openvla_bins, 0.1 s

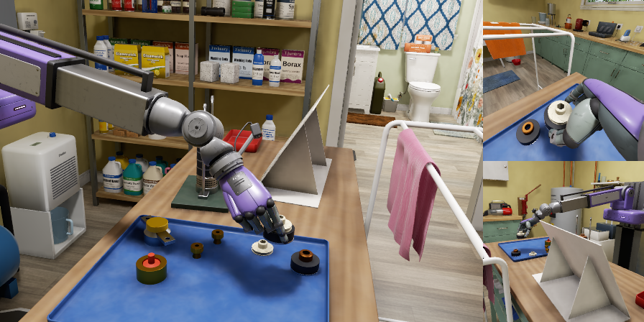R 66 126 793, 46 77 45, 29 34 -89, 28, tips 15 12 122, 15 78 123, 7 32 71, -8 28 65, -17 31 57. Base. Camera 503, 5 -94 -34

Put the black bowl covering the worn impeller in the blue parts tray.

130 143 129 128 128 128 36 128 128 128 128 128 128 128 128 128 128 128 128 128 128 128 128 128 128
